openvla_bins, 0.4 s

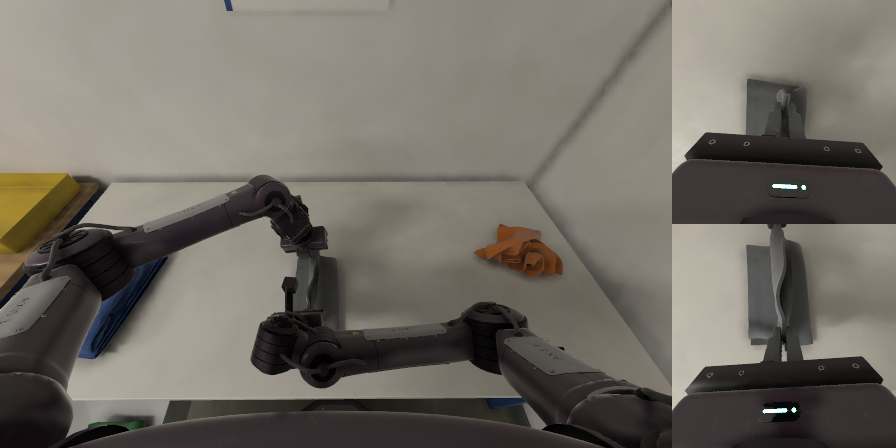R -65 216 611, 14 11 98, 99 -11 -13, 6. L -63 79 727, 16 41 90, 99 -11 -13, 7. Base. Head 0 50. Camera 1514, 0 -64 -77

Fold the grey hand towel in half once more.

163 119 119 127 124 129 12 166 122 123 128 123 130 10 128 128 128 128 128
